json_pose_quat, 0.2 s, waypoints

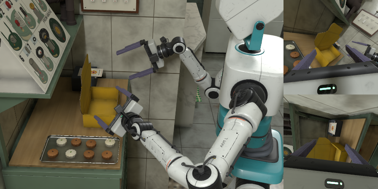R 584 -164 166, 88 24 -42, -41 -11 -91, 128. L 546 161 174, 71 -68 -19, -41 -62 67, 128. Base. Camera 133 1212 964, 22 -81 -55, -96 -28 3
{"right": {"position": [0.584, -0.164, 0.166], "rotation": [0.426, -0.670, 0.511, -0.328], "gripper": 0.128}, "left": {"position": [0.546, 0.161, 0.174], "rotation": [0.435, 0.770, -0.005, 0.466], "gripper": 0.128}, "base": [0.000, 0.000, 0.000]}

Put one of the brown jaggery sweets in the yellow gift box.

{"left": {"position": [0.542, 0.155, 0.159], "rotation": [0.382, 0.816, -0.025, 0.434]}}
